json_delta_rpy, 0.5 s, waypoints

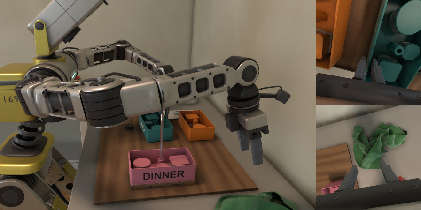R 574 -410 984, 25 0 -97, 0 -100 0, 56. L 467 183 841, 0 0 -100, -100 -10 0, 15. Base. Camera 260 -951 1310, 15 93 -34, 99 -15 2

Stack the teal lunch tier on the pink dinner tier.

{"right": {"position": {"x": 0.2, "y": 0.2, "z": 0.5}, "rotation": {"roll": 0.1, "pitch": -0.1, "yaw": 0.2}}, "left": {"position": {"x": 0.0, "y": 0.3, "z": -18.4}, "rotation": {"roll": 0.1, "pitch": 0.3, "yaw": -0.8}}, "base": {"forward": -0.2, "left": 0.0, "turn_left": 0.0}}
